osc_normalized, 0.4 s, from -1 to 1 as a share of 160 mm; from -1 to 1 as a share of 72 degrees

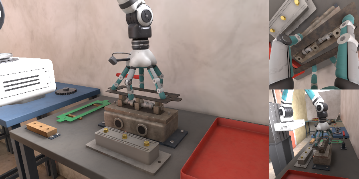R 470 -152 151, 1 0 -100, 100 -5 1, 108, tips 0 -63 147, 105 -34 136, 36 50 147, -35 49 147, -102 -33 138. Camera -114 -528 350, 79 55 -27, 56 -83 -4

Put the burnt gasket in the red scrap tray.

[-0.043, -0.514, 0.059, 0.005, 0.004, -0.350, -0.17, 0.000, 0.000, 0.000, 0.000, 0.000, 0.000, 0.000, 0.000, 0.000, 0.000, 0.000, 0.000, 0.000, 0.000, 0.000]
